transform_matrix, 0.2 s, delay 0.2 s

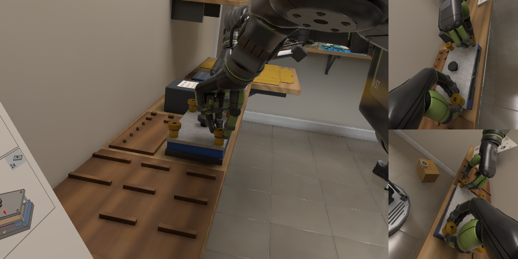R 389 -146 72, -2 -1 -100, 5 100 -1, 20, tips 14 28 124, 24 63 125, 6 63 124, -10 41 57, -22 41 51. L 390 37 77, -1 1 -100, -64 77 2, 20, tips 15 -28 124, 24 -63 125, 7 -63 125, -10 -41 57, -22 -41 51. Base. Camera 330 717 327, 15 -92 -35, -97 -20 10
right matrix: -0.999 0.047 -0.016 0.389 0.048 0.999 -0.007 -0.146 0.016 -0.008 -1.000 0.072; gripper: 0.020; thumb: 0.014 0.028 0.124; index: 0.024 0.063 0.125; middle: 0.006 0.063 0.124; ring: -0.010 0.041 0.057; little: -0.022 0.041 0.051
left matrix: -0.768 -0.641 -0.010 0.390 -0.641 0.768 0.012 0.037 0.000 0.015 -1.000 0.077; gripper: 0.020; thumb: 0.015 -0.028 0.124; index: 0.024 -0.063 0.125; middle: 0.007 -0.063 0.125; ring: -0.010 -0.041 0.057; little: -0.022 -0.041 0.051
base: 0.000 0.000 0.000

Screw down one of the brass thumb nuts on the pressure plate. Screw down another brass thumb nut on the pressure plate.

right matrix: -0.832 0.554 -0.016 0.390 0.554 0.833 -0.002 -0.146 0.012 -0.011 -1.000 0.072; gripper: 0.005; thumb: 0.017 0.043 0.120; index: 0.023 0.057 0.123; middle: 0.006 0.059 0.122; ring: -0.010 0.042 0.056; little: -0.021 0.041 0.052
left matrix: -0.988 -0.153 -0.007 0.389 -0.153 0.988 0.007 0.035 0.006 0.008 -1.000 0.077; gripper: 0.005; thumb: 0.016 -0.040 0.121; index: 0.023 -0.056 0.123; middle: 0.006 -0.058 0.123; ring: -0.011 -0.042 0.057; little: -0.021 -0.042 0.051
